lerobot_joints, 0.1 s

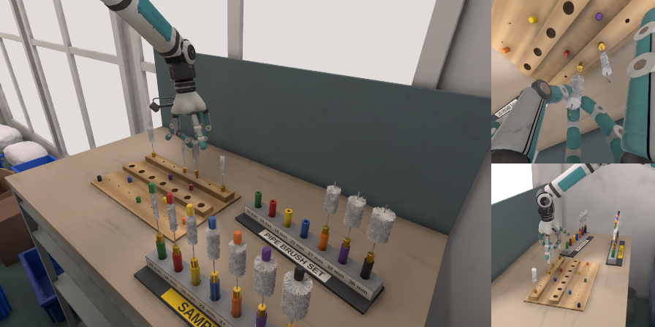R joints -31 56 71 -13 59 33, 638 288 154, 2 -21 -98, 100 8 0, 16, tips 0 -16 146, 108 -35 133, 10 13 146, -9 13 147, -111 -36 131. Torso joints 841. Base. Camera 288 -454 517, 52 71 -47, 81 -58 2
{"j1.pos": -30.5, "j2.pos": 56.1, "j3.pos": 70.5, "j4.pos": -12.5, "j5.pos": 58.9, "j6.pos": 33.1, "grip.pos": 10, "thumb_x.pos": 0.0, "thumb_y.pos": -15.5, "thumb_z.pos": 146.4, "index_x.pos": 108.2, "index_y.pos": -35.2, "index_z.pos": 133.4, "middle_x.pos": 9.8, "middle_y.pos": 13.0, "middle_z.pos": 146.4, "ring_x.pos": -8.8, "ring_y.pos": 12.9, "ring_z.pos": 146.8, "little_x.pos": -111.0, "little_y.pos": -35.8, "little_z.pos": 130.8, "t1.pos": 840.7, "forward.pos": 0.0, "left.pos": 0.0, "turn_left.pos": 0.0}

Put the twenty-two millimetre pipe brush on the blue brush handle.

{"j1.pos": -30.4, "j2.pos": 52.2, "j3.pos": 71.3, "j4.pos": -12.2, "j5.pos": 62.0, "j6.pos": 32.2, "grip.pos": 0, "thumb_x.pos": 0.0, "thumb_y.pos": 8.7, "thumb_z.pos": 129.1, "index_x.pos": 103.2, "index_y.pos": -33.2, "index_z.pos": 137.4, "middle_x.pos": -3.9, "middle_y.pos": -4.5, "middle_z.pos": 131.8, "ring_x.pos": 4.7, "ring_y.pos": -6.8, "ring_z.pos": 131.5, "little_x.pos": -105.0, "little_y.pos": -33.8, "little_z.pos": 135.8, "t1.pos": 840.7, "forward.pos": 0.0, "left.pos": 0.0, "turn_left.pos": 0.0}
